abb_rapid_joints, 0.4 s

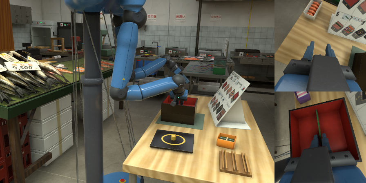R joints -4 -18 121 34 -79 -54, 397 -69 921, 33 58 -75, 86 -50 -1, 16. L joints 15 3 112 22 -74 -29, 583 267 987, 70 -19 -69, -26 -97 0, 42. Torso joints 741. Base. Camera -146 -1347 1345, 21 95 -25, 98 -21 2
T_ROB_R: MoveAbsJ [-4.2,-17.5,121.3,34.2,-79.3,-54.5], vmax, fine, tool0;
T_ROB_R: g_MoveTo 15.6;
T_ROB_L: MoveAbsJ [15.1,2.9,111.5,22.3,-73.7,-28.6], vmax, fine, tool0;
T_ROB_L: g_MoveTo 41.7;
Set_torso [741.1];
Set_base [0.0,0.0,0.0];

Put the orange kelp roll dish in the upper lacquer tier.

T_ROB_R: MoveAbsJ [-4.2,-17.1,124.5,33.6,-82.0,-52.1], vmax, fine, tool0;
Set_base [0.0,0.1,0.0];
